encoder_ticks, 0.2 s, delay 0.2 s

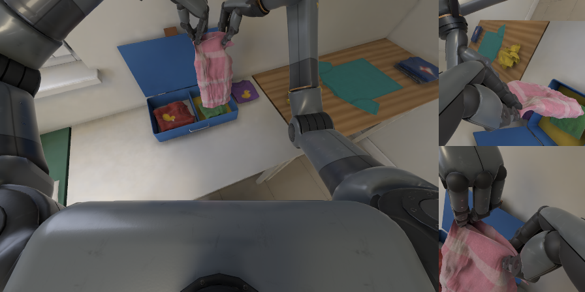R joints 52 13 4 78 -134 86 173, 656 -13 375, -1 37 -93, 82 53 20, 0, tips 17 39 123, 24 52 125, 6 51 124, -13 48 121. L joints 78 55 -50 95 100 -75 -38, 622 75 396, 26 10 -96, -2 100 9, 0, tips 16 -43 123, 24 -53 126, 6 -47 124, -13 -47 121. Torso joints 694. Base. Head 0 63. Camera 114 0 649, 45 0 -89, 0 -100 0
2642,2192,2091,2939,519,3029,4011,0,17,39,123,24,52,125,6,51,124,-13,48,121,2935,2673,1482,3128,3181,1190,1620,0,16,-43,123,24,-53,126,6,-47,124,-13,-47,121,694,0,0,2048,2047,2764

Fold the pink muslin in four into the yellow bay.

2646,2190,2096,2937,517,3034,4007,0,21,67,109,22,33,116,6,41,119,-13,48,121,2939,2674,1483,3126,3183,1185,1620,0,21,-71,109,22,-30,115,6,-38,119,-13,-48,121,692,0,0,2048,2047,2764
